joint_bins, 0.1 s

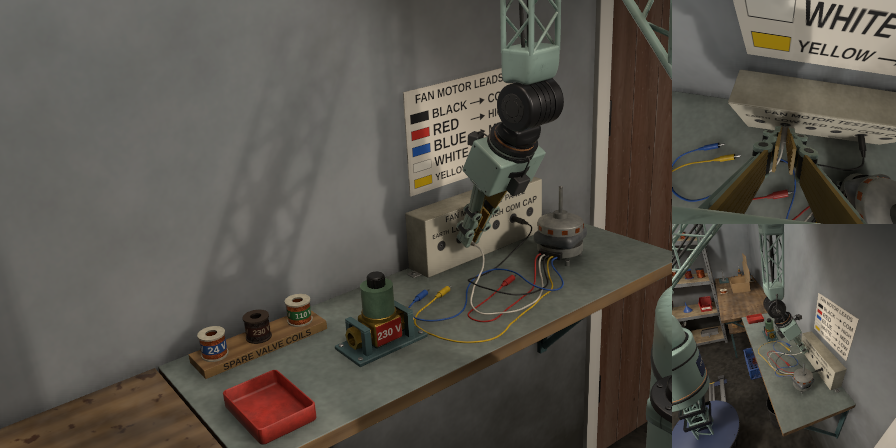R joints 15 42 137 -15 -29 0, 696 -136 83, 49 0 -87, 0 -100 0, 11. Torso joints 230. Base. Camera -372 822 697, 80 -48 -37, -54 -83 -10

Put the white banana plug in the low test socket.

128 128 127 128 129 129 0 128 128 128 128
